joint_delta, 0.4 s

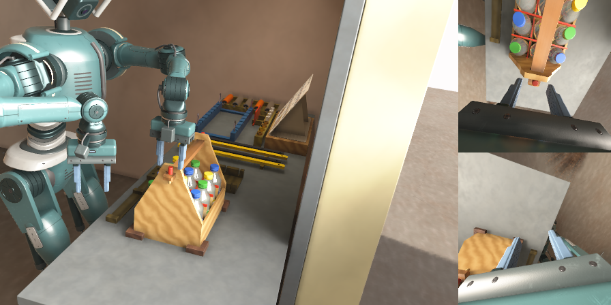R joints 110 84 -111 135 -90 87 -69, 306 -316 1005, 0 0 -100, -87 -49 0, 56. L joints 98 -17 -96 55 -78 87 -19, 452 -161 1038, 0 0 -100, 100 -1 0, 50. Torso joints 441. Base. Camera 801 -1150 1539, -17 90 -40, 96 24 12

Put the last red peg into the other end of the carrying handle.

R499500499500498498500500 L567603542657538538561500 T501 B500500500
